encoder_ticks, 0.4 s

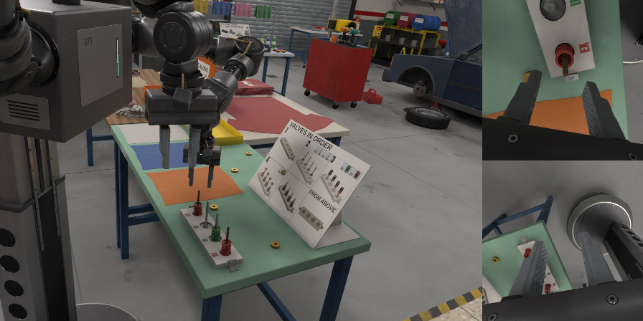R joints 140 41 -126 128 -68 28 -129, 419 -291 411, 0 0 -100, -87 -50 0, 36. L joints 87 20 -116 128 -69 -19 114, 359 160 129, 1 0 -100, -99 -16 0, 46. Torso joints 846. Base. Camera 593 -883 697, -10 91 -41, 98 16 11
3636,2509,620,3500,1278,2369,580,36,3036,2281,726,3501,1257,1832,3342,46,846,0,0,2048

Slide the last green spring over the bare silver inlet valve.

3637,2510,620,3501,1278,2369,580,36,3056,2451,731,3539,1278,1828,3259,46,846,0,0,2048
